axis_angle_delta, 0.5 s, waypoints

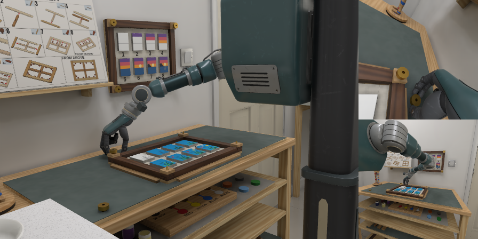R 618 48 29, 0 0 -100, 50 87 0, 22, tips 15 27 125, 24 63 126, 6 65 125, -10 40 66, -21 39 60. Base. Camera -318 698 357, 68 -71 -19, -73 -69 -4

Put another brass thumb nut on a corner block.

position: 0.0 -0.4 1.3; rotation: 0.04 -0.19 0.98 1.0; gripper: 0.5; thumb: 0.1 1.0 -0.2; index: -0.1 -0.2 -0.1; middle: 0.0 -0.5 -0.1; ring: 0.0 0.0 -0.5; little: 0.1 0.1 -0.4
